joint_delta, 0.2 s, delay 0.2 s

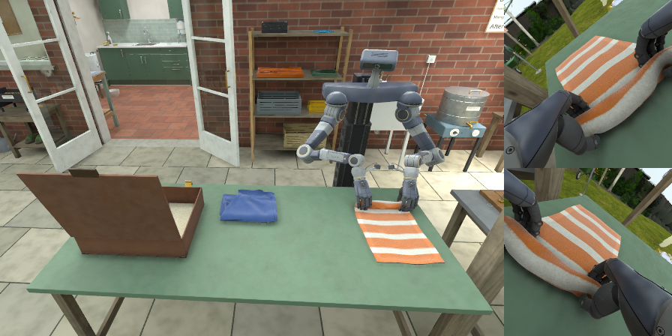R joints 43 48 -85 98 28 -70 47, 510 -94 819, -4 10 -99, 99 11 -3, 20, tips 16 34 122, 21 66 124, 4 71 124, -12 71 122, -28 73 109. L joints 41 43 -80 98 26 -72 42, 512 88 819, -5 -10 -99, -99 13 3, 44, tips 15 -17 125, 21 -76 126, 4 -75 125, -12 -76 122, -28 -78 109. Torso joints 549. Base. Camera 1671 -611 1744, -85 -5 -52, -5 100 -2

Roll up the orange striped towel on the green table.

R435560561423642435469510t499489502i500506502m500501501r500502500l500502500 L428565564421629426479472t501483497i500511498m500507499r500509500l500509500
